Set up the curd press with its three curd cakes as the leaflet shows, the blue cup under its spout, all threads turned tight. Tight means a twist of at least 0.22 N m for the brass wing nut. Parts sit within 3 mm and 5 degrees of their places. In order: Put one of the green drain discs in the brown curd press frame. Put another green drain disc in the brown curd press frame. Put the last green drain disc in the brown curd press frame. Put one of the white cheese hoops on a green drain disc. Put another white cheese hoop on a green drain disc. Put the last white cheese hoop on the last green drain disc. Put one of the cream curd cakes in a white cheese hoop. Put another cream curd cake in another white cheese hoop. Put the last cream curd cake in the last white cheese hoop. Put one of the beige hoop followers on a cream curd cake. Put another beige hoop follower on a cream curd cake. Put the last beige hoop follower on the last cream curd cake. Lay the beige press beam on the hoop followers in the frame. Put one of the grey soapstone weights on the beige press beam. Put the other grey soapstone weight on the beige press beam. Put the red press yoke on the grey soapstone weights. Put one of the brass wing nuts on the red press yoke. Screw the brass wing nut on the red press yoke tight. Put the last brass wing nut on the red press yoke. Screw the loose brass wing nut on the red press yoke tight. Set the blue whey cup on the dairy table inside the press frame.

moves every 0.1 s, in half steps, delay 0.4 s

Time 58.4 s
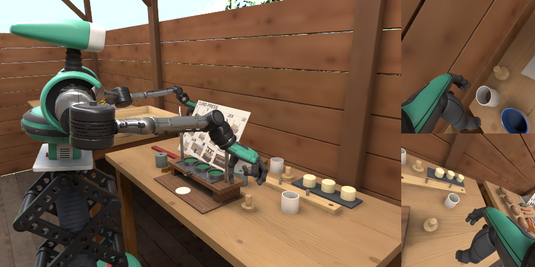C516 R533599459501600500600499499069t515505624i524588626m506589626r490540566l479539560e439541408 L489612694495599516406500467070t515496625i524410625m506411625r490460566l478461559e398563636

L500522500
L500508500
hold
hold
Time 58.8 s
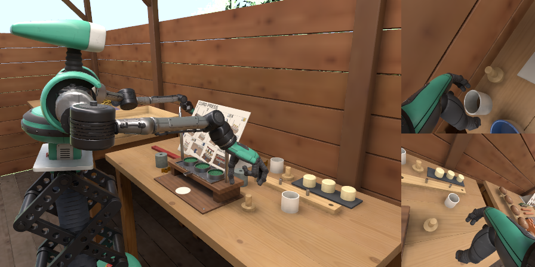C516 R533599459501600500600499499069t515505624i524588626m506589626r490540566l479539560e440541408 L492624693494599516406500467070t515496625i524410625m506411625r490460566l478461559e403565631

hold
Lt500496500i500505500m500505500
hold
Lt500496500i500505500m500505500
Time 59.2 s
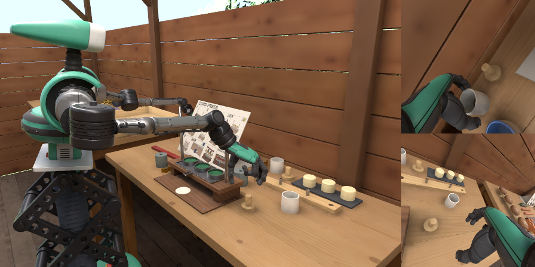C516 R533599459501600500600499499069t515505624i524588626m506589626r490540566l479539560e439541408 L492626693495598516406500467070t515496625i524410625m506411625r490460566l478461559e404565631

Lt500496500i500505500m500505500
Lt500496500i500505500m500505500
Lt500496500i500505500m500505500
Lt500496500i500505500m500505500
Lt500501500i500505500m501500500
